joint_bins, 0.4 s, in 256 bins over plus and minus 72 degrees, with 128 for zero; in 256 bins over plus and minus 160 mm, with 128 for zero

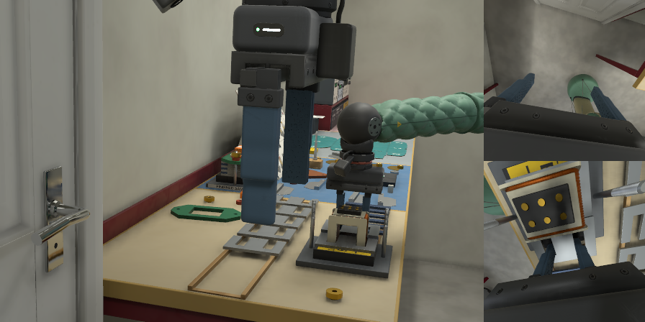R joints 118 69 -112 123 -80 88 -38, 620 -364 54, 0 0 -100, 100 -1 0, 38. L joints -7 125 23 108 128 -91 28, 606 469 321, 0 0 -100, 0 -100 0, 110. Torso joints 479. Base. Camera 518 893 422, 26 -95 -19, -96 -27 4

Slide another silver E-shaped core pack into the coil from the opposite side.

126 124 130 129 129 127 133 64 128 128 128 128 128 128 128 255 128 128 128 128
